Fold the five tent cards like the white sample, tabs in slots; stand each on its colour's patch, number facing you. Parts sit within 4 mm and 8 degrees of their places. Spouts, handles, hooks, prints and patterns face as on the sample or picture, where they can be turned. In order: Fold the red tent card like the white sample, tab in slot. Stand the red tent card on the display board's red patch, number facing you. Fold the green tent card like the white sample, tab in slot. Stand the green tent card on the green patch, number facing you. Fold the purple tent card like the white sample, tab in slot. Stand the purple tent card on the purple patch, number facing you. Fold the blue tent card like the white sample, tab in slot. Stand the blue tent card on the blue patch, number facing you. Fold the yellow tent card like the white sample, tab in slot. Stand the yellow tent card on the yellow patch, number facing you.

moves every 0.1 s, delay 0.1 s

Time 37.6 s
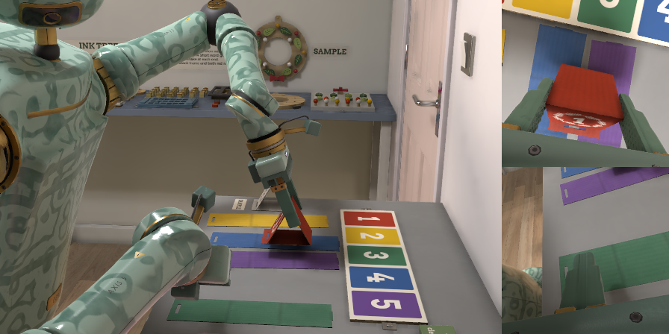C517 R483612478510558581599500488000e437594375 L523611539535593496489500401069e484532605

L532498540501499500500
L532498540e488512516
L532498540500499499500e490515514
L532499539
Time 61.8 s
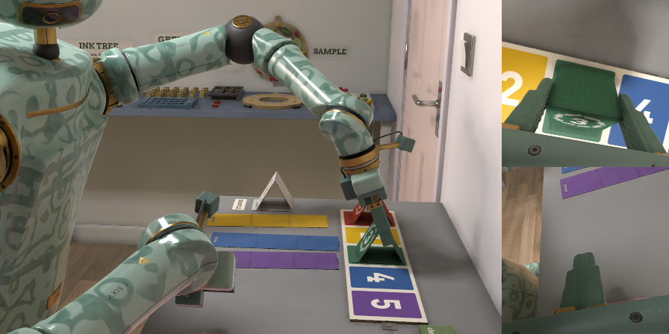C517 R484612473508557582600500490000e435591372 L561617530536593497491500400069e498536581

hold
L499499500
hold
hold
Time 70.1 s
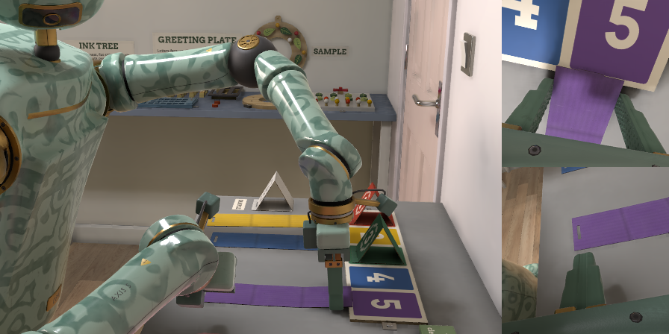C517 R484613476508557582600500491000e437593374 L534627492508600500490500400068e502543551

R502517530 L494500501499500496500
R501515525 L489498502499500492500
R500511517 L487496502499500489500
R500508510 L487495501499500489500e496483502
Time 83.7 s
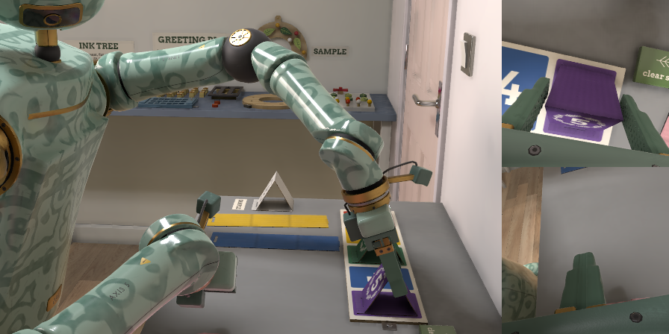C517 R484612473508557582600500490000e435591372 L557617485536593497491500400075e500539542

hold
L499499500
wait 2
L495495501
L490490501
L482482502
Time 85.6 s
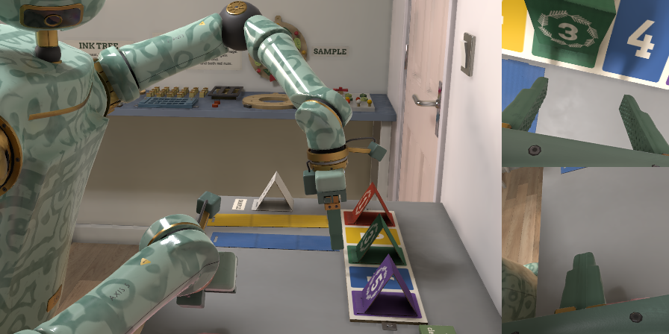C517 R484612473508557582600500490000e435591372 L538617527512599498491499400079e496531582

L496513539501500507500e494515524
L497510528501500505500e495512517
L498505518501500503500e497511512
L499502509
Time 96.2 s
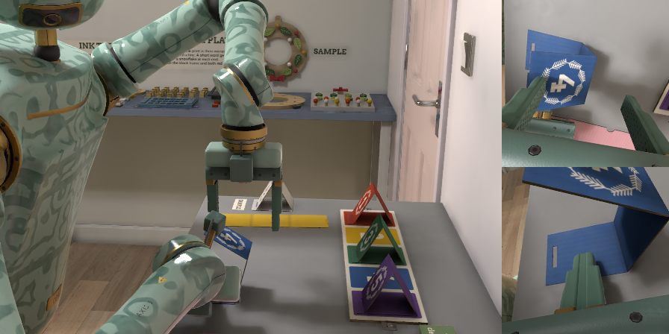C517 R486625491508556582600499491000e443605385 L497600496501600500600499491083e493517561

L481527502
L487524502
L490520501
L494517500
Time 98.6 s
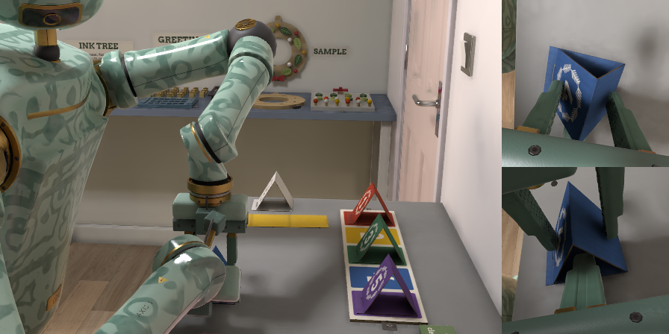C517 R486625491508556582600499491000e443605385 L486620497500600500600500490065e501537560

R499501500 L501490501501506499515
R499498499 L501486502503516497500
R499493495 L502485501504525495500
R499486485 L502488501505532493500
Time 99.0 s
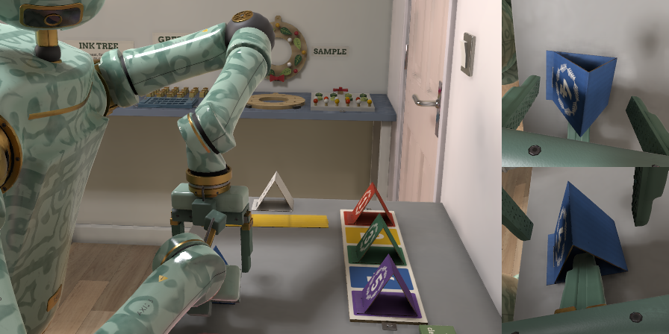C517 R485624490508557582600500490000e443605385 L486616497504600503596497473095e500533560

R498481476 L501493501507537492500
R497479470 L502496500507539492500
R496479469 L502499500507539492500
R497483474 L502500500507540491500
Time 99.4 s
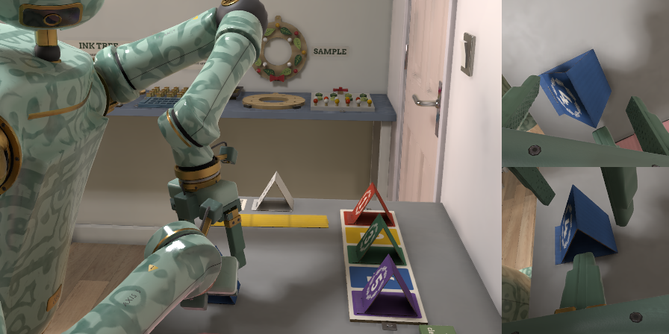C517 R485616479508557581600500490000e440597378 L488613497518598506566492425095e497525555

R498488483 L502500499507539492500e490483488
R499494492 L502504499507537492500
L502509499506534493500
L501510499504525495500
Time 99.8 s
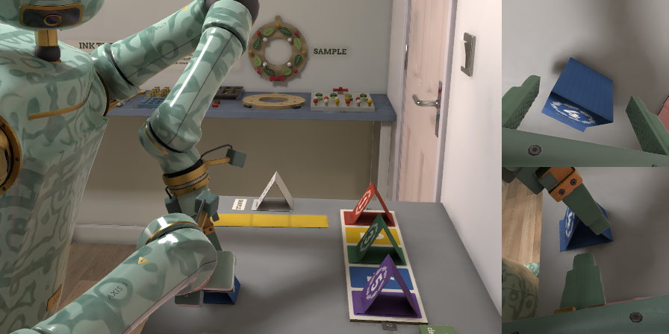C517 R484612473508557582600500490000e435591372 L488614497532595501512497401095e493519549

L500508499502516497500
L499504500501508498500
hold
hold
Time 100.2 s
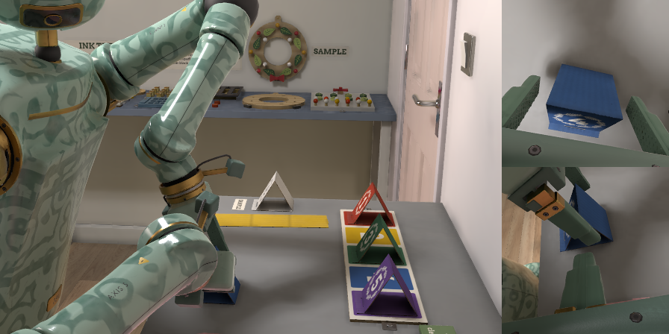C517 R484612473508557582600500490000e435591372 L489617497536593496490500401095e492519547

L500500500500499500471
hold
hold
hold
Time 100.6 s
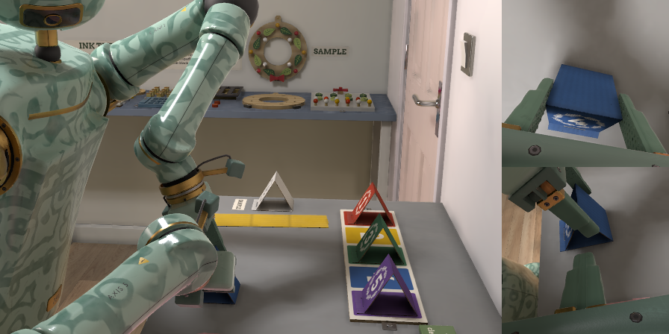C517 R484612473508557582600500490000e435591372 L489617497536593497491500400069e492519547

L500499500
L501497500500500500497
L504493500
L512491502
L520490504
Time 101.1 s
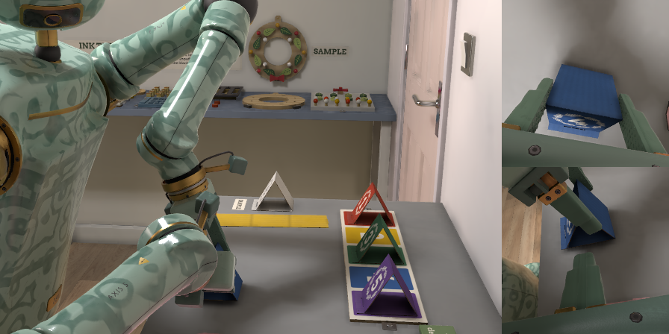C517 R484612473508557582600500490000e435591372 L490615497536593497491500400069e492518548

L530490506e499495519
L539491508e500498521
L546494510e502502522
R500500500 L551497511e503505520
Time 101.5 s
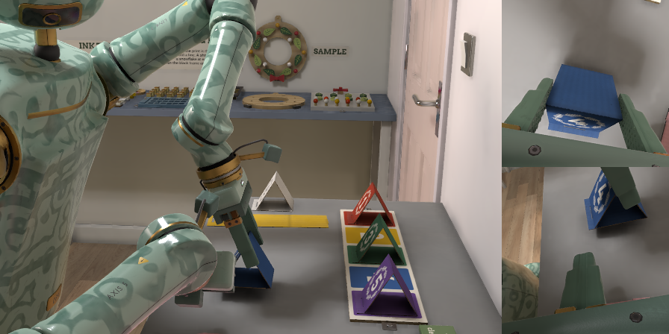C517 R484612473508557582600500490000e435591372 L505612499536593497491500400069e492516556

L552497512
L552498512500499500500
L551498512
L551499511
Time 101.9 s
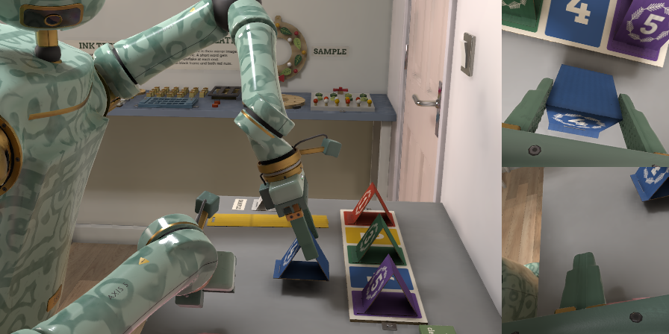C517 R484612473508557582600500490000e435591372 L528611505535594497491500400069e494520564

L549501509
L545503506
L538505503
L530506500
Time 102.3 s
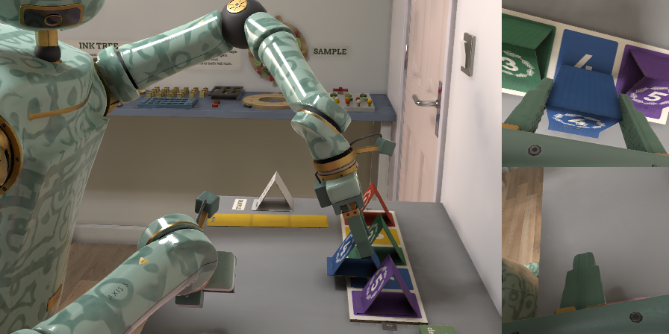C517 R484612473508557582600500490000e435591372 L550612508535593497492500400069e498527566

L519505499
L511503498500500500500
L504501499
hold
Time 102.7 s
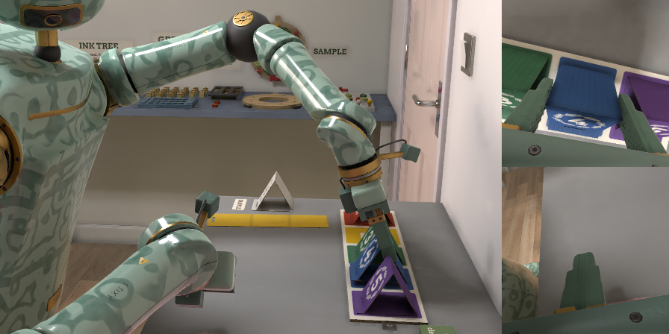C517 R484612473508557582600500490000e435591372 L558614508535593497491500400069e500533563

hold
hold
L501501498
L502503498
L501503499
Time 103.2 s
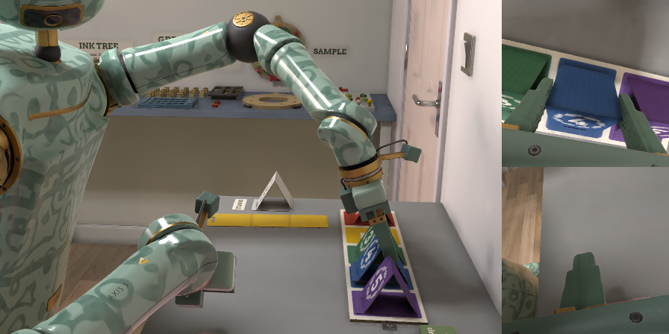C517 R484612473508557582600500490000e435591372 L558615508535593497491500400069e500533562

L500502500
L499502500
L499501500500501500510
L499500500500501500506
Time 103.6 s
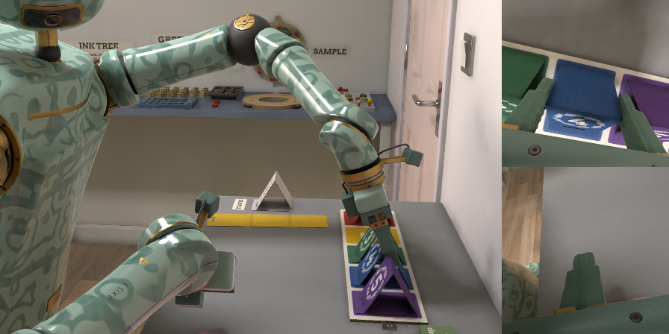C517 R484612473508557582600500490000e435591372 L559616508536593497491500400069e500534562

L500500500500500500500
hold
hold
hold
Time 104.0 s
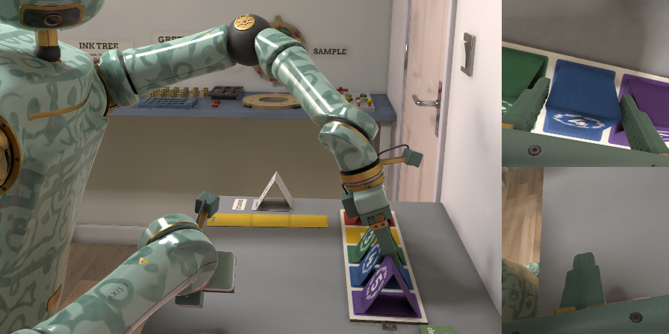C517 R484612473508557582600500490000e435591372 L559616508536593497491500400075e500535562

hold
L499499500
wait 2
L496495501
L491491501
L483484502e493481506
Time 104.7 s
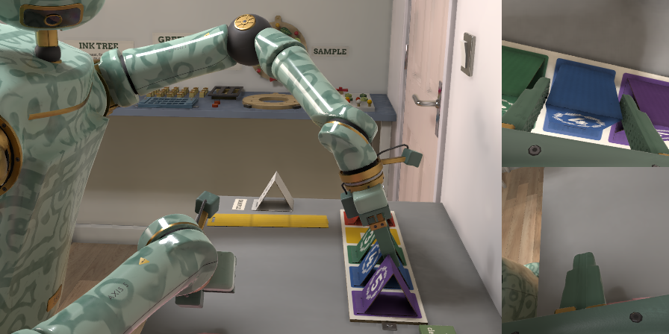C517 R484612473508557582600500490000e435591372 L558616508536593497491500400075e500534562

L477479503
L474478508501500501500
L473481516501500502500
L477489526500499504500e491492531
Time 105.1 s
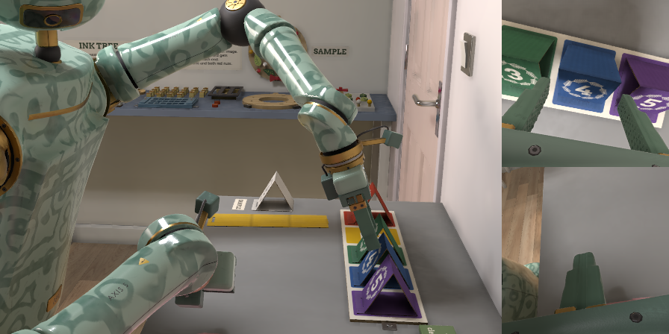C517 R484612473508557582600500490000e435591372 L549608509535593497491500400075e496525567

L483499535500499506504e494505538
L488508543501499507500e494510539
L492514548501499508500e493515540
L492515550501499508500e491518541
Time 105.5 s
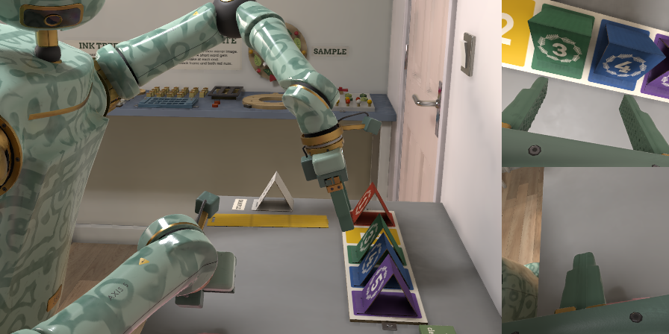C517 R484612473508557582600500490000e435591372 L541607524528596498492500400079e493524582

L492517551501499509500e489522540
L493516550501498508500e487521537
L492515550501498508500e485520534
L492515549501499508500e485521530
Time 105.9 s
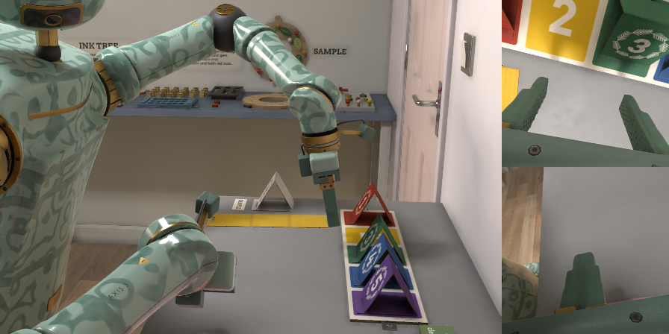C517 R484612473508557582600500490000e435591372 L538613543517598498493500400079e488533600

L493515548501499508500e484522528
L493513543501499507500e486516521
L494510536501499506500e488509515
L496507525501499504500e492508510
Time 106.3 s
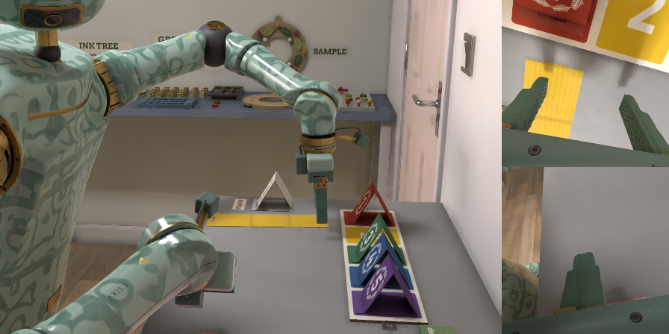C517 R484612473508557582600500490000e435591372 L535621567505600500495500400079e481542612

L497505515500499502500e495509507
L499502507
hold
hold
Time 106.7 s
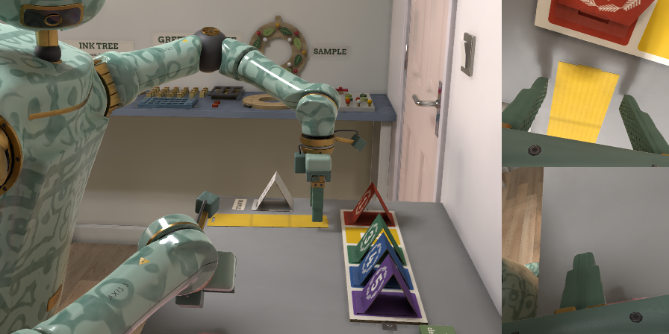C517 R484612473508557582600500490000e435591372 L533623575500600500496500400079e479545616

hold
L498505500501500501500
L497511500
L498511500
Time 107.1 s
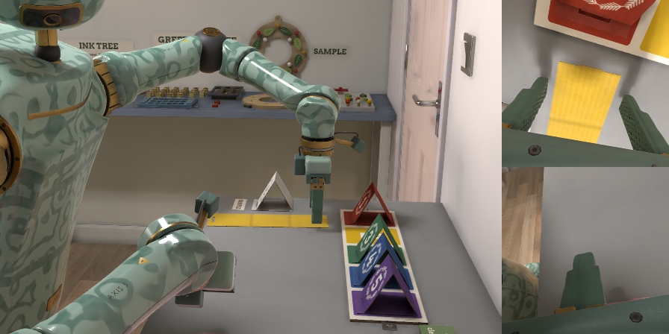C517 R484612473508557582600500490000e435591372 L533625575500600501496501400079e479546615

L500506500
L500505500
L499505499
L499505500
